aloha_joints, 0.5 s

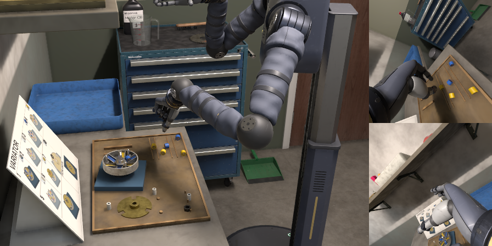R joints 41 13 -36 143 16 -72 106, 426 53 1418, 21 97 -11, 96 -19 19, 96, tips 15 -12 123, 21 106 124, 4 106 125, -13 107 122, -28 104 102. L joints 19 50 -42 119 55 -51 -35, 450 150 1004, 32 3 -95, -25 97 -5, 7, tips 15 -31 125, 16 -62 125, 6 -44 74, -10 -40 66, -21 -39 59. Torso joints 879. Camera 218 1548 1769, 10 -88 -47, -99 -11 0
[0.340, 0.878, -0.733, 2.073, 0.957, -0.897, -0.608, 0.07, 0.015, -0.031, 0.125, 0.016, -0.062, 0.125, 0.006, -0.044, 0.074, -0.010, -0.040, 0.066, -0.021, -0.039, 0.059, 0.717, 0.227, -0.626, 2.492, 0.285, -1.261, 1.847, 1.00, 0.015, -0.012, 0.123, 0.021, 0.106, 0.124, 0.004, 0.106, 0.125, -0.013, 0.107, 0.122, -0.028, 0.104, 0.102, 0.879]

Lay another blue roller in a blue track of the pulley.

[0.252, 0.744, -0.862, 2.107, 0.658, -0.829, -0.643, 0.07, 0.015, -0.031, 0.124, 0.016, -0.062, 0.125, 0.006, -0.044, 0.074, -0.010, -0.041, 0.066, -0.021, -0.039, 0.059, 0.717, 0.226, -0.628, 2.492, 0.283, -1.262, 1.847, 1.00, 0.015, -0.012, 0.123, 0.021, 0.106, 0.124, 0.004, 0.106, 0.125, -0.013, 0.107, 0.122, -0.028, 0.104, 0.102, 0.879]
